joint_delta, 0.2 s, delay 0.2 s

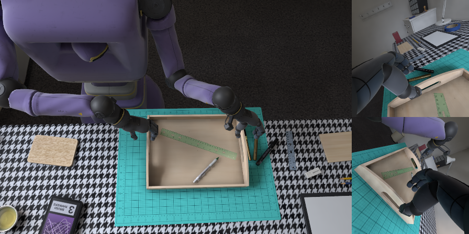R joints 84 -5 -88 81 58 -46 -5, 476 204 116, 34 10 -93, -3 99 10, 46, tips 17 9 106, 26 71 107, 7 71 107. L joints 32 11 32 110 153 94 -129, 480 576 122, 33 8 -94, 3 -100 -8, 46, tips 17 -9 106, 26 -71 107, 7 -71 107. Torso joints 263. Camera 776 269 1004, -39 5 -92, 4 100 4

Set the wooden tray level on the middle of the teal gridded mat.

R455479480422493550454487t500505500i500493500m500493500 L477484498435500414544487t500495500i500507500m500507500
